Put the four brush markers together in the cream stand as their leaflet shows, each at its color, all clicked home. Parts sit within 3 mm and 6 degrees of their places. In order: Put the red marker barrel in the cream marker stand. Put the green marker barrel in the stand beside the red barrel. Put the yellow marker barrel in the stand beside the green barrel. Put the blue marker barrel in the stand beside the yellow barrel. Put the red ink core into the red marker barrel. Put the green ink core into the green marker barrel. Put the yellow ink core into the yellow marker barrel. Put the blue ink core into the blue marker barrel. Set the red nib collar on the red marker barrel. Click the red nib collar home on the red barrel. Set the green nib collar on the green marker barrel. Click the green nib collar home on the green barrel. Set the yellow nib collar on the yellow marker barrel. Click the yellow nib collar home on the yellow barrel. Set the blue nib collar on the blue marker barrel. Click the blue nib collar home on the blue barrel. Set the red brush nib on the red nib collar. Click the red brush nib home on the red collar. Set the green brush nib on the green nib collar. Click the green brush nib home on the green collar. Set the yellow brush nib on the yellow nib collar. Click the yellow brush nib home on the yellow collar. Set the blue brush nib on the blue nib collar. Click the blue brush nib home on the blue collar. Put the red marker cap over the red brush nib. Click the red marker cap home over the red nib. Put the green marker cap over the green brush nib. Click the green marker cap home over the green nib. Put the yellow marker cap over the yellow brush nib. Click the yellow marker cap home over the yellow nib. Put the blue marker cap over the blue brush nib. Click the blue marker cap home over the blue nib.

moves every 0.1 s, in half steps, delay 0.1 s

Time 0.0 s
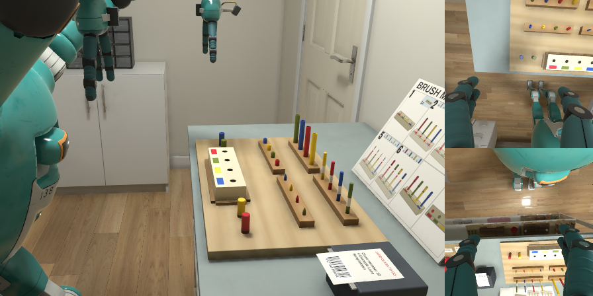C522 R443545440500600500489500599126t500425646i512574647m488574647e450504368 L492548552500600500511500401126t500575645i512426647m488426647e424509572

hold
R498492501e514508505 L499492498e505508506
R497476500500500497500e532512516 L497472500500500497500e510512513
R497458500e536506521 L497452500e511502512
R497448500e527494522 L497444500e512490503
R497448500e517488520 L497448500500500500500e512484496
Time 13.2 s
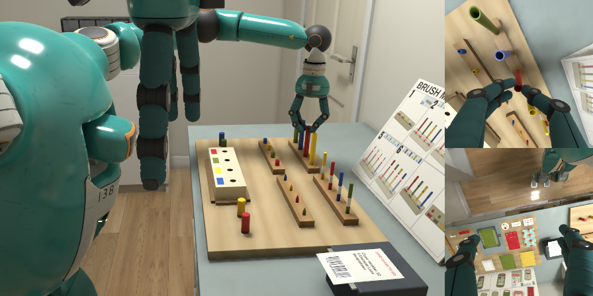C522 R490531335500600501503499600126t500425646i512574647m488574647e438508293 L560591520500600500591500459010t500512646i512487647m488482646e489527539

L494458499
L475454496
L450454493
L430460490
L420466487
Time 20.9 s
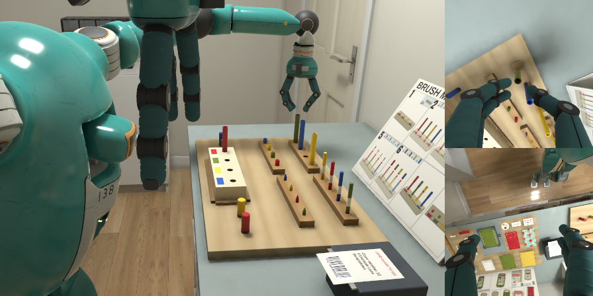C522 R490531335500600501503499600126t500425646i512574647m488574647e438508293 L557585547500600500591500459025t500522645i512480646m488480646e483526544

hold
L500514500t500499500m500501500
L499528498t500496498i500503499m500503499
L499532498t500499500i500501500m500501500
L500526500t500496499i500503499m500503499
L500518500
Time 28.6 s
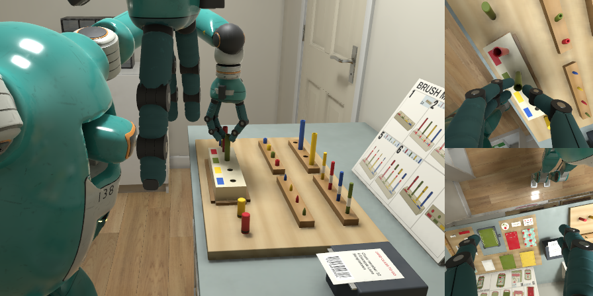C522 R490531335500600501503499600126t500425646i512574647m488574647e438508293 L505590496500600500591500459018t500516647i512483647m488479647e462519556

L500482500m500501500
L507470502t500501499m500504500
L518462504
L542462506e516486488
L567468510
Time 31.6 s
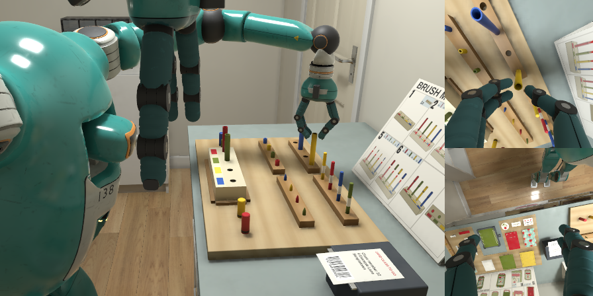C522 R490531335500600501503499600126t500425646i512574647m488574647e438508293 L562592506500600500591500459018t500518645i512482646m488483646e493527534

Lt500501500i500501500m500499500
Lt500501501m500499501
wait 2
Lt500498500i500502500m500499500
hold
Lt500498500
Lt500497500i500502500
hold
Lt500497500i500502500
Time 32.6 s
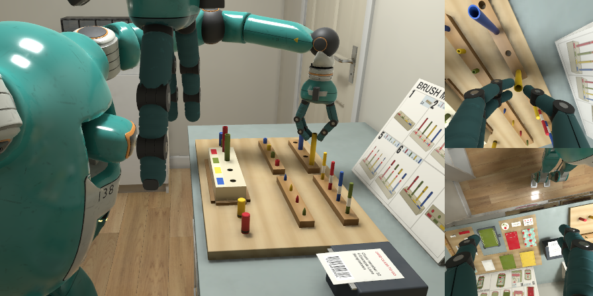C522 R490531335500600501503499600126t500425646i512574647m488574647e438508293 L562593506500600500591500459014t500515645i512485646m488482647e493528534

Lt500497500i500502500
Lt500497499i500502500
Lt500496499i500502500
hold
hold
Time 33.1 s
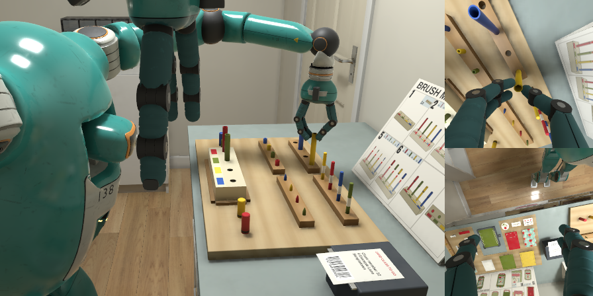C522 R490531335500600501503499600126t500425646i512574647m488574647e438508293 L562593506500600500591500459010t500511645i512486647m488482647e493528534

L500494500t500498500i500503500
L500484500i500503499
L500468500
L496458498
L476454488
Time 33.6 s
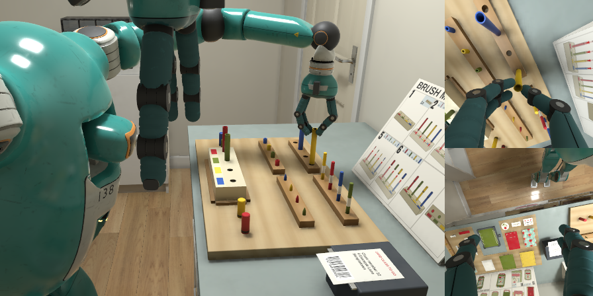C522 R490531335500600501503499600126t500425646i512574647m488574647e438508293 L561587506500600500591500459010t500511646i512486647m488482647e492525534

L453456478
L434458469
L422466466
L417470462
L416474461
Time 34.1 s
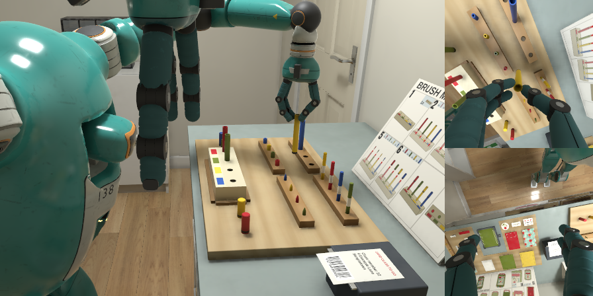C522 R490531335500600501503499600126t500425646i512574647m488574647e438508293 L544576498501600500591500459010t500511646i512486647m488482647e483519542

L416478461e467474520
L416482461e470480517
L414484459e473486518
L414488459e480488513
L418492461e482490509
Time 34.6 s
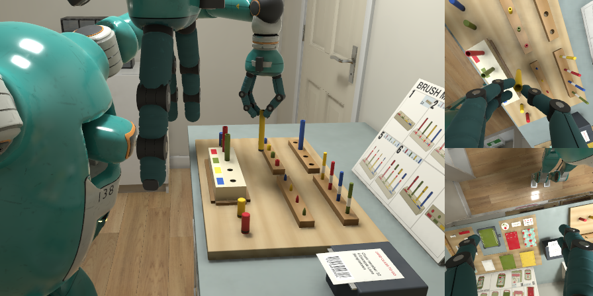C522 R490531335500600501503499600126t500425646i512574647m488574647e438508293 L521571487501600500591499459010t500511646i512486647m488482647e476514546

L424500465e486490505
L437512472
L454520479
L476526488
L492526496
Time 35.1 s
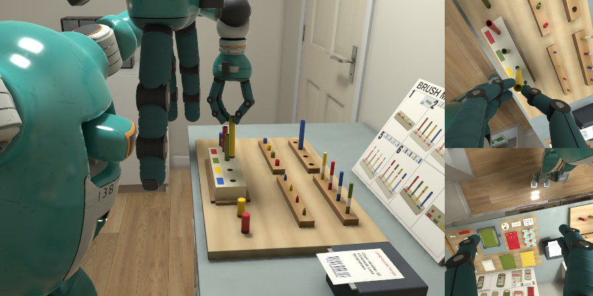C522 R490531335500600501503499600126t500425646i512574647m488574647e438508293 L506575480501600500591500459010t500511646i512486647m488482647e474513547

L500520500
L503512500
L503506500
L500504500
hold
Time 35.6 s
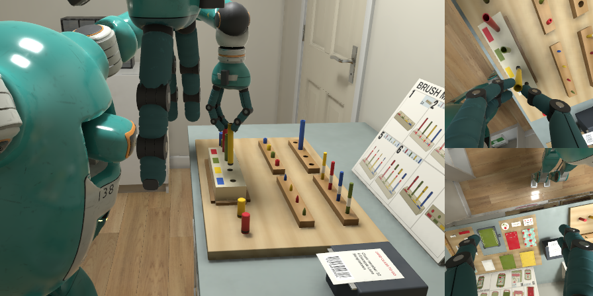C522 R490531335500600501503499600126t500425646i512574647m488574647e438508293 L506578480500600500591500459010t500511646i512486647m488482647e474515547

hold
hold
L500504503
L499508506
L499510506
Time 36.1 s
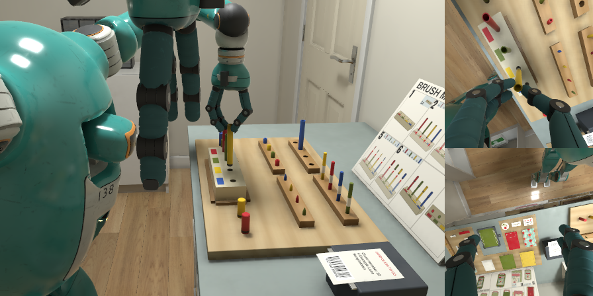C522 R490531335500600501503499600126t500425646i512574647m488574647e438508293 L506579481500600500591500459010t500511646i512486647m488482647e474515548

L500508503
L500510500
L500512500
L500512500
L500512500
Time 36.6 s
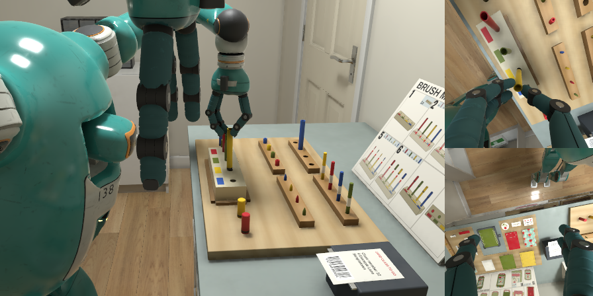C522 R490531335500600501503499600126t500425646i512574647m488574647e438508293 L506582481500600500591500459010t500511646i512486647m488482647e474516548

L500516500
L500520500
L502522499
L502520499
L500520500
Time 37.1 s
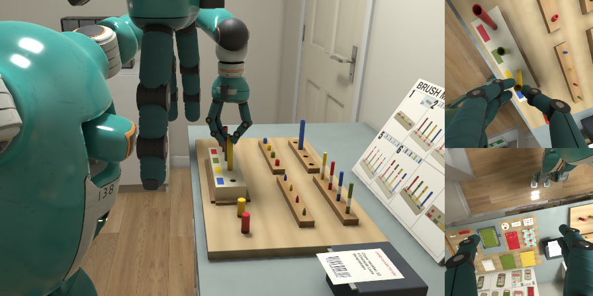C522 R490531335500600501503499600126t500425646i512574647m488574647e438508293 L506587481500600500591500459010t500511646i512486647m488482647e475518548

L500518500
L502514499
L502510499
hold
hold
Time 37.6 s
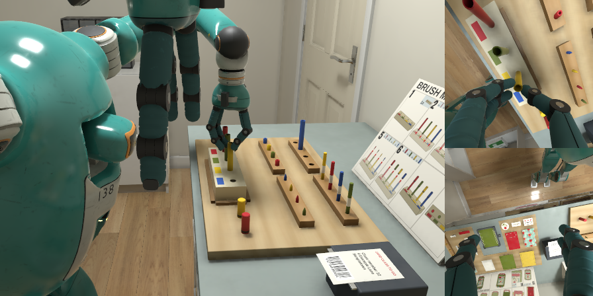C522 R490531335500600501503499600126t500425646i512574647m488574647e438508293 L506590481500600500591500459010t500511646i512486647m488482647e476520548

hold
Lt500499500i500501500
L500498500t500499500i500501500
Lt500502500i500498500m500498500
L500498500t500503500i500497500m500497500
L500496500t500505500i500496500m500495500
L500494500t500509500i500495500m500495500
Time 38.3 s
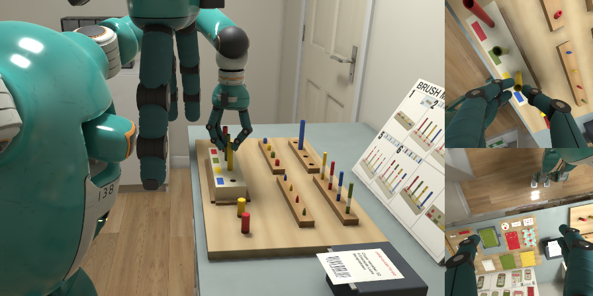C522 R490531335500600501503499600126t500425646i512574647m488574647e438508293 L506590481500600500591500459014t500514646i512484647m488480647e476519548

L500488500m500498500
L501482502m500502500
L505472506t500501500
L514464515
L531464532e485484506
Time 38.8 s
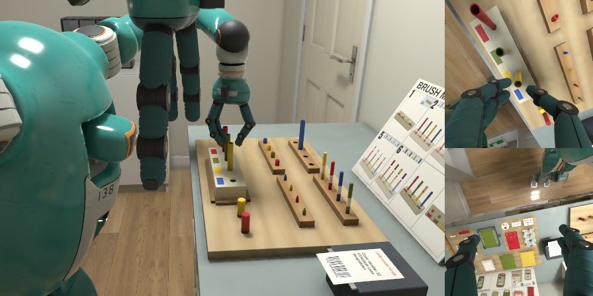C522 R490531335500600501503499600126t500425646i512574647m488574647e438508293 L507585482500600500591500459025t500521646i512480647m488479647e474517549

L549472548
L559478558
L564484562
L565488564
L564490565
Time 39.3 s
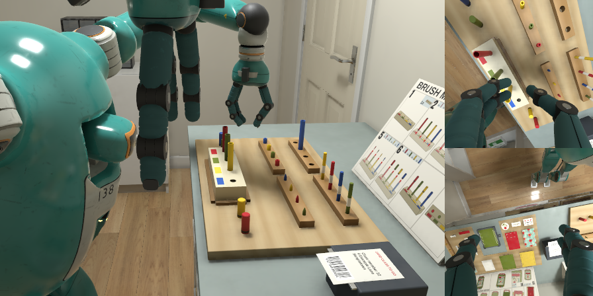C522 R490531335500600501503499600126t500425646i512574647m488574647e438508293 L521578496500600500591500459024t500521646i512480647m488480647e471517551

L564492565
L565494564
L565496564
L564498565
L564500565e524502485
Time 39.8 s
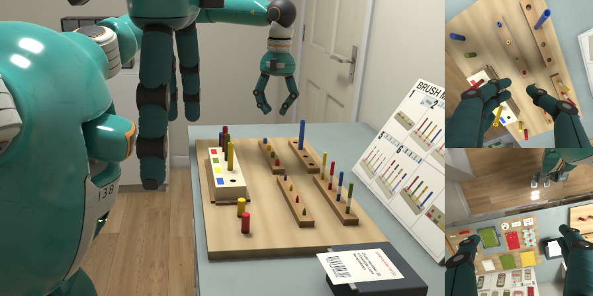C522 R490531335500600501503499600126t500425646i512574647m488574647e438508293 L539576514499600500591500459024t500521646i512480647m488480647e474519549

L565504564
L564506562
L560512560
L549518548
L534526535
